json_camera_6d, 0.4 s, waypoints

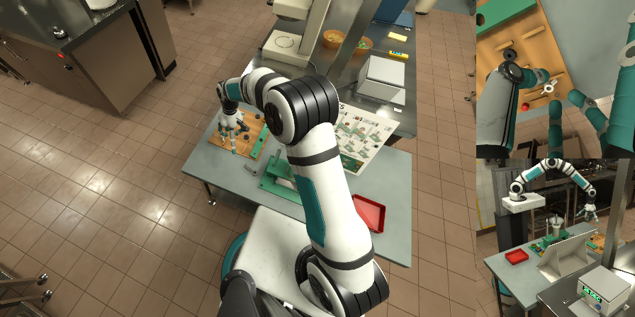R -33 -124 892, 0 48 88, -98 -17 9, 34, tips 0 -26 146, 110 -36 131, 15 20 146, -15 20 146, -111 -36 130. Base. Camera 889, 0 -47 -88
{"arm": {"position": [-0.033, -0.124, 0.892], "rotation": [-0.190, 0.864, -0.467, -0.982, -0.166, 0.092], "gripper": 0.034, "thumb": [0.000, -0.026, 0.146], "index": [0.110, -0.036, 0.131], "middle": [0.015, 0.020, 0.146], "ring": [-0.015, 0.020, 0.146], "little": [-0.111, -0.036, 0.130]}, "base": [0.000, 0.000, 0.000]}

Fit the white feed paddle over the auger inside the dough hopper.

{"arm": {"position": [-0.083, -0.145, 1.019], "rotation": [0.109, 0.873, -0.475, -0.994, 0.097, -0.050], "gripper": 0.038, "thumb": [0.000, -0.027, 0.147], "index": [0.113, -0.037, 0.129], "middle": [0.015, 0.022, 0.147], "ring": [-0.016, 0.022, 0.147], "little": [-0.113, -0.036, 0.129]}, "base": [0.000, 0.000, 0.000]}
